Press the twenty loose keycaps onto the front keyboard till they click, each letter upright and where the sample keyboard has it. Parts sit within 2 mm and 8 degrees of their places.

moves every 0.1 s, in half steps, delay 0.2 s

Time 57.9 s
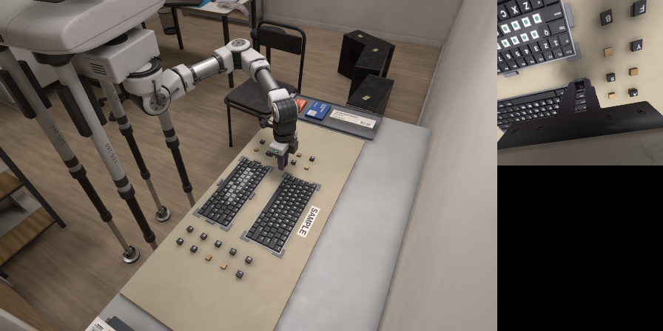C545 R513695432501600500552500585016e481630517

R387514472
R400522476501498502500
R431522484
R466518492
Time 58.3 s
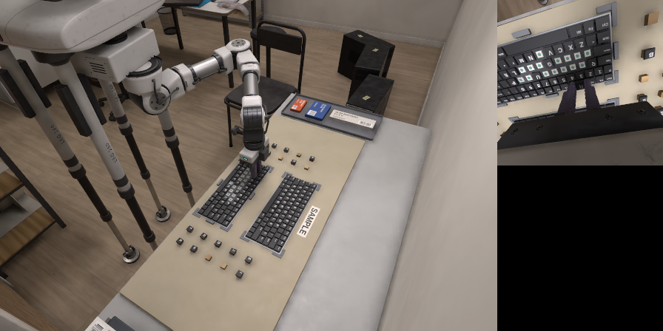C545 R490696426501600500552500585016e481631518

R491510497498500501500
hold
R500500500
R500500500
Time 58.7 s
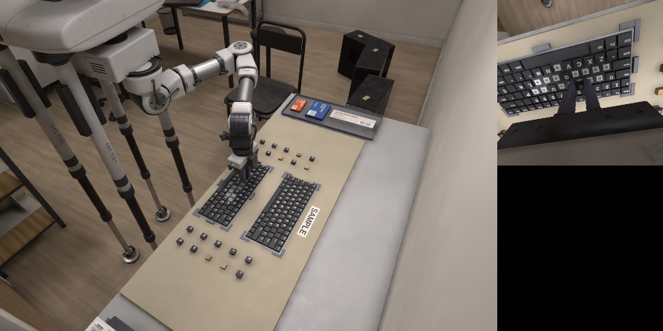C545 R483700425500600500551500586016e483632516

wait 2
R500506500
R502512499
R502512499
R502508499
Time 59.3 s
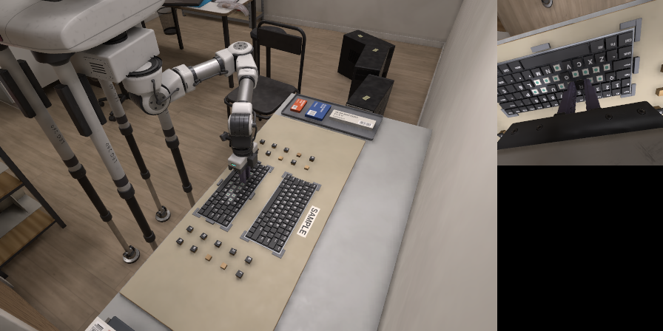C545 R483700425500600500551500586016e483633516

R500506500
R500504500500502500505
hold
R500504500500500500500
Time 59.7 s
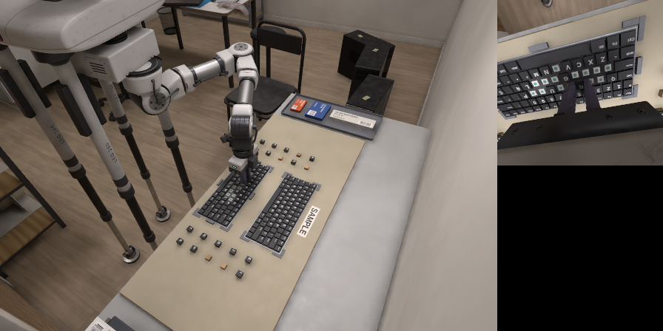C545 R483702424500600500551500586016e483633516

hold
hold
hold
R493492507507500514500
R486482512515500526479
